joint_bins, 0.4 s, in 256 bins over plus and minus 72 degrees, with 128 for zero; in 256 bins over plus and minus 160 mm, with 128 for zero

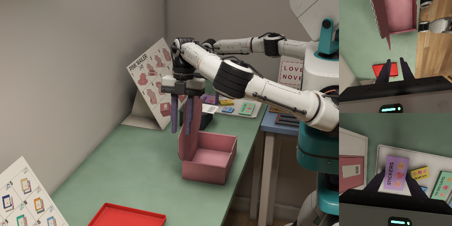R joints 77 49 -86 38 -90 80 -99, 549 -538 18, 0 0 -100, -100 3 0, 75. L joints 116 24 -107 84 108 -97 -36, 496 164 236, -1 21 -98, -100 2 2, 33. Torso joints 353. Base. Camera 155 1489 969, 25 -86 -44, -96 -27 -1

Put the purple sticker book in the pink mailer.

139 138 126 151 126 138 141 146 128 128 128 128 128 128 128 66 128 128 128 128
